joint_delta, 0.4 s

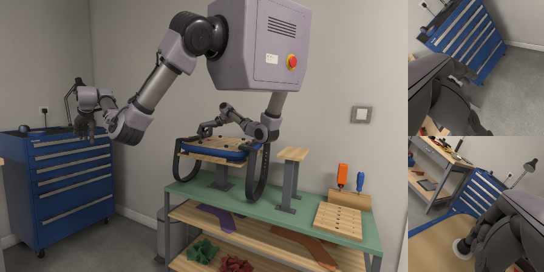R joints 14 4 99 44 -71 -40, 567 -164 1020, 20 28 -94, 69 64 33, 0, tips 21 44 80, 20 46 124, 5 43 75, -11 40 66, -27 38 60. L joints 24 24 90 24 -77 0, 592 424 1066, 0 0 -100, -100 0 0, 96, tips 15 12 123, 26 -105 124, 5 -106 125, -16 -106 122, -40 -102 103. Torso joints 613. Base. Camera -519 555 1263, 81 -55 -17, -56 -83 2

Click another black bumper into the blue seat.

R490502479507526477500t500499499i500501501m500499501r500500500l500500500 L499501501501500501500t500500500 B500500500
